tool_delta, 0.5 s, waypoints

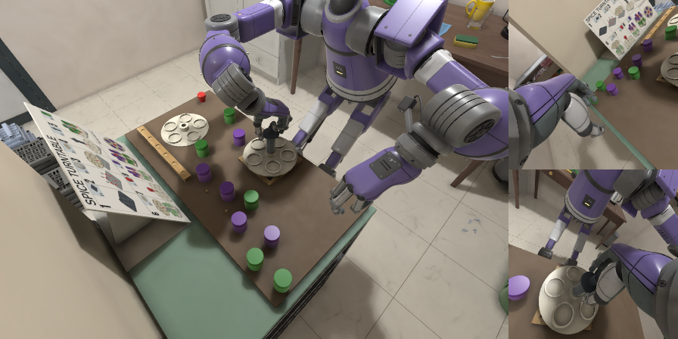R 33 512 538, 1 100 -1, 87 -1 49, 47, tips 15 15 124, 24 78 125, 7 77 126, -10 40 66. L 185 448 269, 0 100 0, 94 0 35, 49, tips 15 -14 124, 24 -79 125, 6 -79 125, -10 -40 66. Base. Camera 652, -2 79 62, 100 3 0

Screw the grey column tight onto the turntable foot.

R501500500501502465481t501513498i499492499m500492498r500501498 L500500500500500500499t500500500i500500500m500500500r500500500 B500500500
